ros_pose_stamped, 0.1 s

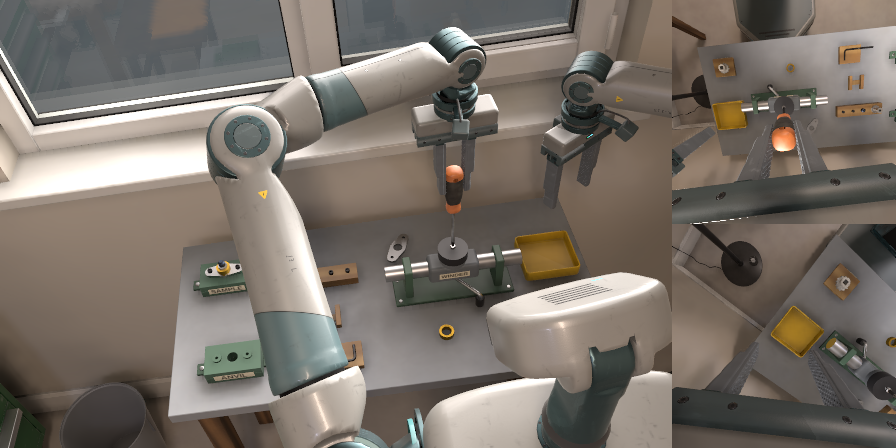R 641 -217 182, 0 0 -100, -50 87 0, 80. L 586 14 300, 0 -1 -100, -5 100 -1, 31. Base. Camera -235 191 1151, 67 3 -74, -8 -99 -11
right_pose: {position: {x: 0.6414, y: -0.2167, z: 0.1824}, orientation: {x: 0.257, y: -0.966, z: 0.002, w: 0.001}}
right_gripper: {position: 0.0795}
left_pose: {position: {x: 0.5861, y: 0.0142, z: 0.2998}, orientation: {x: 0.024, y: -1.000, z: 0.003, w: 0.001}}
left_gripper: {position: 0.0310}
base: {forward: 0.0000, left: 0.0000, turn_left: 0.000}

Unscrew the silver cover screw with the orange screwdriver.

right_pose: {position: {x: 0.6414, y: -0.2168, z: 0.1819}, orientation: {x: 0.257, y: -0.966, z: 0.003, w: 0.001}}
left_pose: {position: {x: 0.5853, y: 0.0142, z: 0.2979}, orientation: {x: 0.314, y: -0.950, z: 0.000, w: 0.000}}
left_gripper: {position: 0.0216}
base: {forward: 0.0001, left: 0.0000, turn_left: 0.000}
